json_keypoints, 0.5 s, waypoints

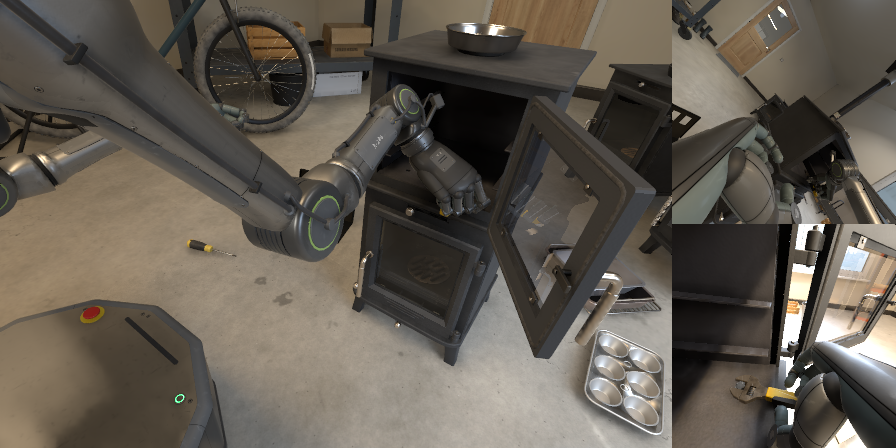R 741 -421 505, 42 -13 -90, -29 -96 0, 17, tips 20 32 128, 21 80 130, 7 52 88, -12 48 78, -25 47 71. L 580 72 603, 0 -100 0, -100 0 1, 19, tips 20 -30 128, 20 -82 130, 7 -51 88, -12 -48 78, -26 -47 71. Camera 56 -580 921, 66 46 -59, 59 -81 3
{"right": {"points": [690.9, -405.8, 613.0, 746.6, -403.4, 505.1, 736.2, -438.5, 505.2], "thumb": [20.4, 31.6, 127.9], "index": [20.6, 80.2, 129.7], "middle": [7.2, 51.9, 88.0], "ring": [-11.7, 47.9, 78.3], "little": [-25.2, 46.9, 70.6]}, "left": {"points": [580.2, 191.9, 602.7, 560.7, 71.9, 602.6, 599.9, 71.9, 602.4], "thumb": [20.2, -29.6, 128.1], "index": [20.3, -82.0, 129.5], "middle": [7.5, -51.4, 88.1], "ring": [-11.8, -47.7, 78.5], "little": [-25.7, -46.8, 70.7]}}

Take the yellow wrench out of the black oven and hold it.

{"right": {"points": [690.8, -405.7, 612.8, 745.2, -407.8, 505.0, 737.5, -434.0, 505.0], "thumb": [20.4, 36.5, 127.9], "index": [21.7, 71.1, 129.9], "middle": [7.3, 51.5, 87.5], "ring": [-11.8, 48.0, 77.7], "little": [-25.7, 46.9, 69.8]}, "left": {"points": [580.3, 192.0, 602.6, 560.5, 72.0, 602.6, 600.1, 72.0, 602.3], "thumb": [20.0, -29.6, 128.0], "index": [19.9, -81.8, 129.3], "middle": [7.5, -51.4, 87.9], "ring": [-11.9, -47.5, 77.7], "little": [-25.5, -46.6, 69.9]}}
